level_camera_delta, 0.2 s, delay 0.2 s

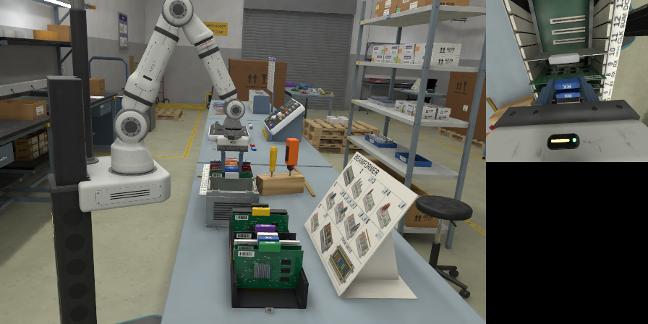R -23 409 1436, 0 100 0, -100 0 -5, 49. Base. Camera 549, 1 26 97, 100 -5 0

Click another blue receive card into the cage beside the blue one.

R500512500500500500491 B500500500
